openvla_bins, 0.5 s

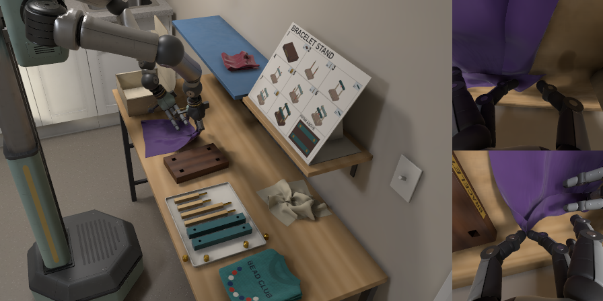R -118 -101 1804, 5 61 79, -39 -71 58, 1, tips 0 -12 145, 23 77 145, 0 7 146, -23 77 145. L -221 -162 1970, 48 61 64, -28 -58 76, 30, tips 0 25 145, 23 -103 129, 0 -23 146, -23 -103 129. Base. Camera 1113, 3 -79 -61

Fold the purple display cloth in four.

128 128 128 128 128 128 0 128 128 128 128 128 128 128 128 128 128 128 128 128 128 128 121 132 128 60 128 128 128 128 128 128 128 128 128 128 128 128 128 128 128
